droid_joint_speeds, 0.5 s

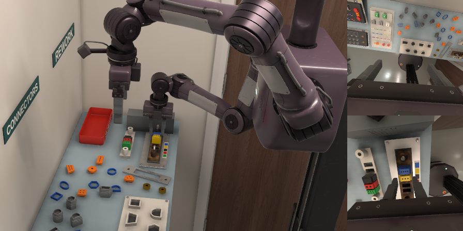R joints 9 1 45 88 -49 -97 -82, 415 -443 81, 0 -1 -100, -100 6 0, 35. L joints 147 19 -133 88 -75 53 145, 508 153 521, 0 0 -100, 0 -100 0, 110. Torso joints 928. Base. Camera 418 1233 1138, -3 -86 -51, -100 0 7

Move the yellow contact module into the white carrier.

[-0.04, 0.06, -0.06, -0.10, 0.02, 0.12, 0.03, 0.68, 0.00, 0.00, 0.00, 0.00, 0.00, 0.00, 0.00, 0.00, 0.000, 0.000, 0.000, 0.000]
